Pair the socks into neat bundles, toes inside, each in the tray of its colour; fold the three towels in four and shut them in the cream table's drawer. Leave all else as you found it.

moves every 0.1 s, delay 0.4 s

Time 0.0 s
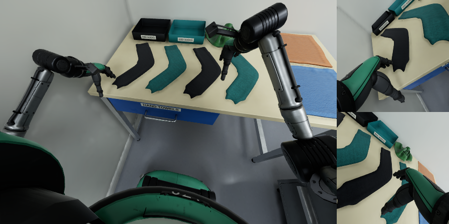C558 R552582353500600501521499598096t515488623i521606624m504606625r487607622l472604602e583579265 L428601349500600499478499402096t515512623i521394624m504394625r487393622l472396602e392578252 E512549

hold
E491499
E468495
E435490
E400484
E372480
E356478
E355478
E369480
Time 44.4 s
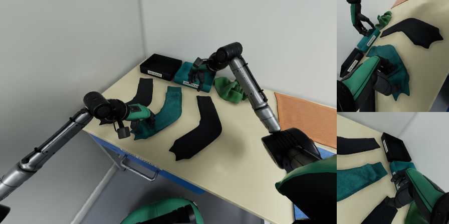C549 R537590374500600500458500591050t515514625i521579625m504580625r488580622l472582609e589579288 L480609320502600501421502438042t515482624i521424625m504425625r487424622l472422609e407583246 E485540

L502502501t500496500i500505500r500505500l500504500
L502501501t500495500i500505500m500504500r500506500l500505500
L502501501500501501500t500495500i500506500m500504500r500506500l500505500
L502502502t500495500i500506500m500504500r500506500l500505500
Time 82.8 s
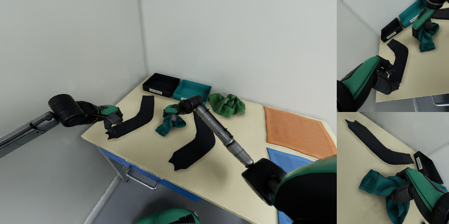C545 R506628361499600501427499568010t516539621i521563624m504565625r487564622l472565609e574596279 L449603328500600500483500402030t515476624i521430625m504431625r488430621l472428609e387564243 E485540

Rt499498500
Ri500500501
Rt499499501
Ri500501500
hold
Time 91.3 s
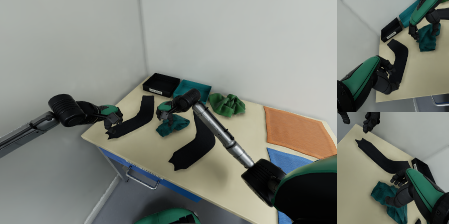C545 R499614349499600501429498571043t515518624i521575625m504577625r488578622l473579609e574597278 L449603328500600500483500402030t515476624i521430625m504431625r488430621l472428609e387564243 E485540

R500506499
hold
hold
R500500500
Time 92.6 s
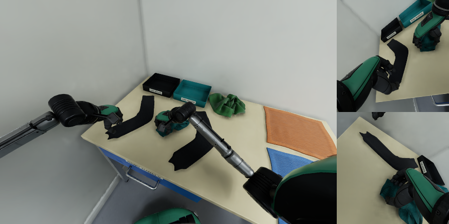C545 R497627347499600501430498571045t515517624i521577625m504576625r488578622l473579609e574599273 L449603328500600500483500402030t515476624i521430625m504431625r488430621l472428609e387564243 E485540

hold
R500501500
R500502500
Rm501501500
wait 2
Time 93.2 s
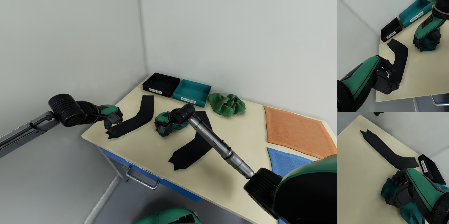C545 R497628347499600501430498571045t515517624i521577625m504576625r488578622l473579609e574600272 L449603328500600500483500402030t515476624i521430625m504431625r488430621l472428609e387564243 E485540

Rt500505500i500495500m500496500r500495500l500496500
hold
Ri500495500m500496500r500494500
Rt500504500i500495500m500496500r500494500l500496500
Rt500504500i500495500m500496500r500494500l500496500
Rt500504500i500495500m500496500r500494500l500496500
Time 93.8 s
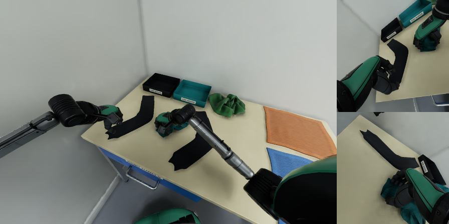C545 R497629347499600502430498571044t515517624i521576625m505576625r488577622l473578609e574600272 L449603328500600500483500402030t515476624i521430625m504431625r488430621l472428609e387564243 E485540

Rt500504500i500495500m500496500r500494500l500496500
Rt500504500i500495500m500496500r500494500l500495500
Rt500504500i500495500m500496500r500494500l500495500
Rt500504500i500494500m500496501r500494500l500495500
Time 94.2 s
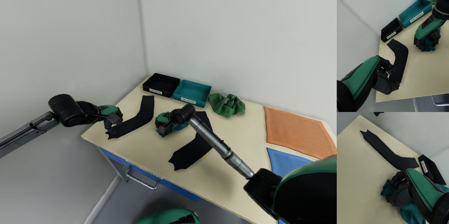C545 R497629347499600502430498571033t515523624i521570625m504570625r488569622l473573609e574600272 L449603328500600500483500402030t515476624i521430625m504431625r488430621l472428609e387564243 E485540

Rt500505500i500494500m500496501r500494500l500495500
Rt500505500i500494500m500496500r500494499l500494500
Rt500505500i500494500m500495500r500494499l500494500
Rt500505500i500494500m500495500r500494500l500494500
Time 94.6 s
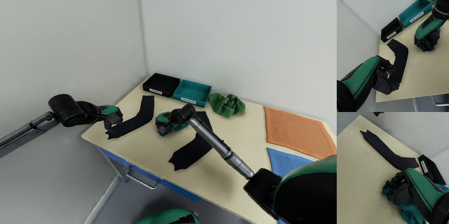C545 R497628347499600502430498571023t515527624i521564626m504566625r488562622l473568610e574600272 L449603328500600500483500402030t515476624i521430625m504431625r488430621l472428609e387564243 E485540

Rt500505500i500493500m500495500l500494500
Rt500505500i500493499m500495500r500495500l500494500
Rt500506500i500492498m500495500r500495500l500494500
Rt500507500m500495500l500494500
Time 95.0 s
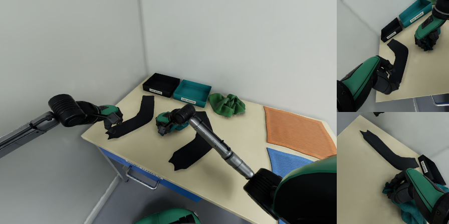C545 R497628347499600502430498571012t515532625i521558626m504560625r488555621l472561610e574600272 L449603328500600500483500402030t515476624i521430625m504431625r488430621l472428609e387564243 E485540

Rt500506499m500495499l500495499
Rt500503498i500498499m500494499
Rt500503498m500494499
Rt500507498i499497499m500499499
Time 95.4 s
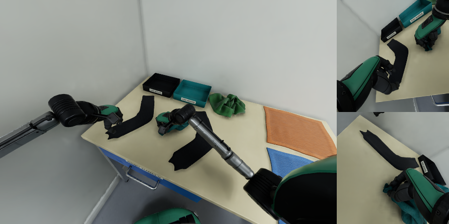C545 R497628347499600502430498571003t515535625i521552626m504555626r488549622l472554610e574600273 L449603328500600500483500402030t515476624i521430625m504431625r488430621l472428609e387564243 E485540

Rt501523493i498489496m500497498
Rt504537484i498481492m500494496
Rt506546475i497475488m501489494
Ri498475487
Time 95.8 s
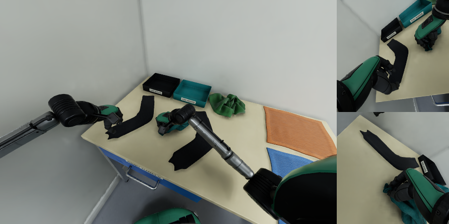C545 R497628347499600502429498571001t515535625i522552626m504550626r488547622l472549609e574600273 L449603328500600500483500402030t515476624i521430625m504431625r488430621l472428609e387564243 E485540

R500502500i498475487
hold
hold
hold
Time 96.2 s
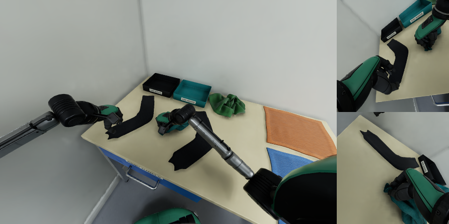C545 R497628347499600502429498571000t515537625i520552626m504551625r488547622l472549609e574600273 L449603328500600500483500402030t515476624i521430625m504431625r488430621l472428609e387564243 E485540

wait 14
R501498500
R501493501
R502485504
R503478506
R506474509
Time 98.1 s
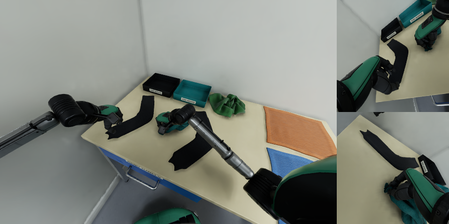C545 R497628347499600502430498571000t516538625i522551626m507552626r488547622l472549609e574600273 L449603328500600500483500402030t515476624i521430625m504431625r488430621l472428609e387564243 E485540

R507473511
R508475513500499500500
R508477514500498500500
R511478516499496500500
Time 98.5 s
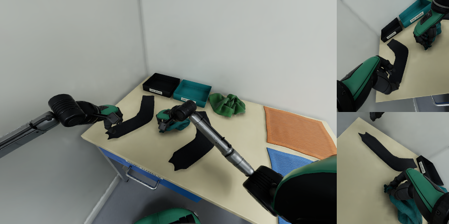C545 R498623348499600501429498571000t516538625i522552626m507552626r488547622l472549609e574599275 L449603328500600500483500402030t515476624i521430625m504431625r488430621l472428609e387564243 E485540

R512478518499495500500
R514479521499494499500
R515481523500494499500
R515484524500494500500
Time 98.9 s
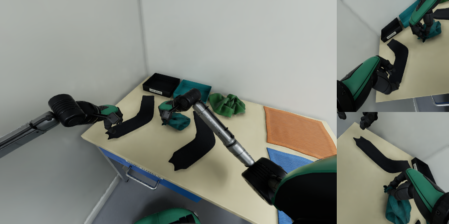C545 R501613353499600501429498570000t516538625i522551626m507552626r488547622l472549609e574596280 L449603328500600500483500402030t515476624i521430625m504431625r488430621l472428609e387564243 E485540

R515487525500494500500
R515491525500494500500
R514495525500494500500
R513500526500494500500
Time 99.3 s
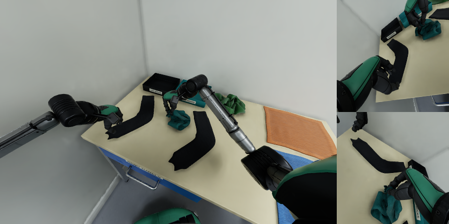C545 R506605361500600500423500564000t516538625i522551626m507552626r488547622l472549609e575590287 L449603328500600500483500402030t515476624i521430625m504431625r488430621l472428609e387564243 E485540

R512504527500495500500
R511508527500495500500
R510511527500494500500
R510513527501494500500
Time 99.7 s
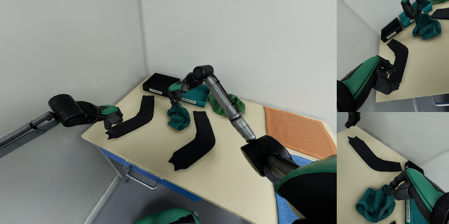C545 R512601371499600500418500557000t516538625i522551626m507552626r488547622l472549609e574585294 L449603328500600500483500402030t515476624i521430625m504431625r488430621l472428609e387564243 E485540

R509514526501494500500
R509516523501496500500
R507517521500497500500
R506518518500497499500
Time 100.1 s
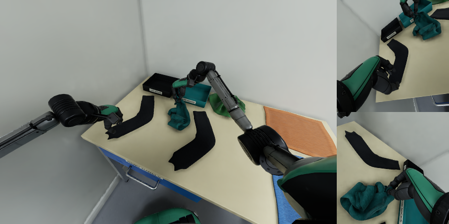C545 R516604382500600499414500551000t516538625i522551626m507552626r488547622l472549609e571580299 L449603328500600500483500402030t515476624i521430625m504431625r488430621l472428609e387564243 E485540

R505517515
R503515511501499500500
R502511507501499500500
R501505504
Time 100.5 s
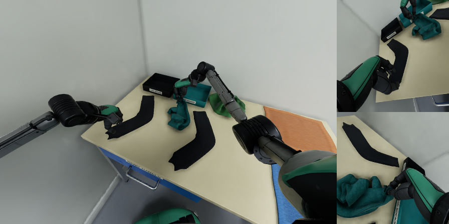C545 R519611391499600499411500545000t516538625i522552626m507552626r488547622l472549609e566575305 L449603328500600500483500402030t515476624i521430625m504431625r488430621l472428609e387564243 E485540

hold
hold
hold
hold
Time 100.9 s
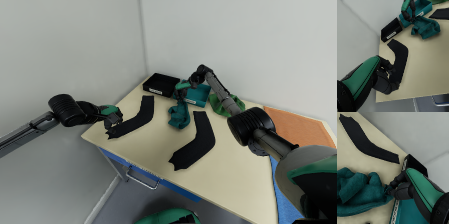C545 R521617396500600500410500543000t516539625i522552626m507552626r488547622l472549609e562570308 L449603328500600500483500402030t515476624i521430625m504431625r488430621l472428609e387564243 E485540

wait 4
R500501499t505542476i496476488r499501500l500501501
R500503499t503527486i498488494m498496496r499509501l498508502
R500504500t500499497i499512501m497513500r499525503l498520502
R500503500t499480500i500522500m497522501r499525500l500526500
R500502500t499474500i499522499m498519499r501517499l501518499
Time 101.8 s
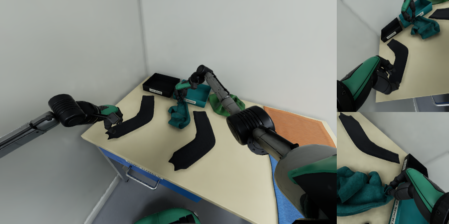C545 R521617397500600500409500542000t516539625i522552626m507552626r488547622l472549609e562570308 L449603328500600500483500402030t515476624i521430625m504431625r488430621l472428609e387564243 E485540

R500503500i499518498m499515499r501508498
R500504500t500491500i499508499m500506499r501506499l501506499
R499503500i500502500
hold
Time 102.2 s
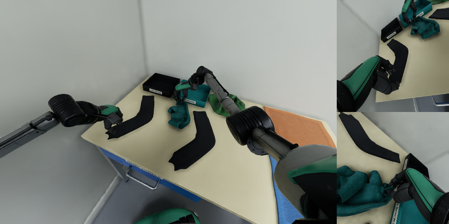C545 R521619397500600500409500542021t515531624i522566627m505568626r486570623l471571611e561570308 L449603328500600500483500402030t515476624i521430625m504431625r488430621l472428609e387564243 E485540

Rt500501500
hold
hold
hold
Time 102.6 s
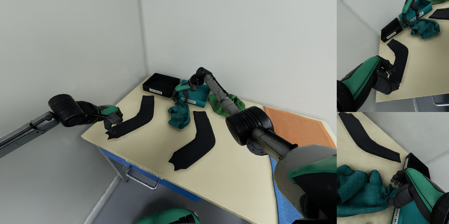C545 R521620397500600500409500542046t515516624i521577625m504577625r488577622l472579609e561570308 L449603328500600500483500402030t515476624i521430625m504431625r488430621l472428609e387564243 E485540

R501495499500502500500
R501490498500505500500
R502482497500508500500
R502478496500511500500
R501480496500514500500
R501488494500516500500
R499494493500518500500
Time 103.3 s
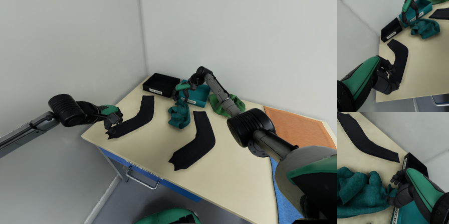C545 R521618396500600500411500546045t515517624i521577625m504577625r488577622l473579609e562571307 L449603328500600500483500402030t515476624i521430625m504431625r488430621l472428609e387564243 E485540

R499497493500519500500
R499498492500519500500
R499498491500519500500
R499498491500519500500
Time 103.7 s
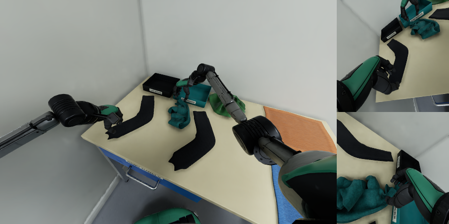C545 R522611394500600500422500563045t515517624i521577625m504577625r488577622l473579609e567576304 L449603328500600500483500402030t515476624i521430625m504431625r488430621l472428609e387564243 E485540

R498499491500520500500
R497499490500520500500
R497499489500520500500
R497499489500519500500
